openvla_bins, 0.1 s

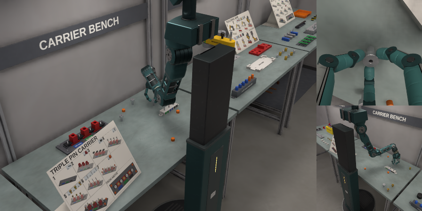R -30 -41 2244, 1 86 52, -47 46 -75, 24, tips 0 -17 153, 19 11 153, -19 11 153. Base. Camera 1174, -1 -85 -52

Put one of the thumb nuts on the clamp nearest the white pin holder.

128 127 128 128 128 128 12 128 132 126 122 126 125 133 125 125 128 128 128
